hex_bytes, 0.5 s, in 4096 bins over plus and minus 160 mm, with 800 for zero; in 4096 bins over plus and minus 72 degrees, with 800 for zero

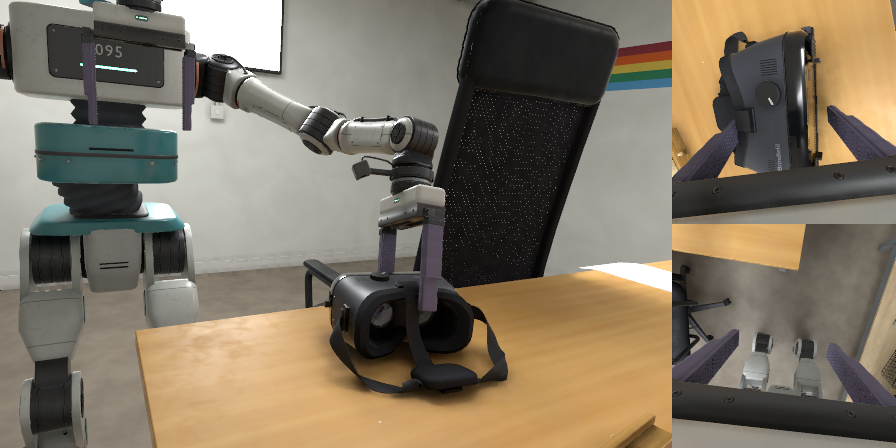R -317 -9 741, 0 100 0, -89 0 -46, 128. L 119 233 638, -3 94 -35, -32 32 89, 123. Camera 294, 1 19 98, 100 -6 0

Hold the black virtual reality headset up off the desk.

80080080080080080000091E9C982A77992266321C
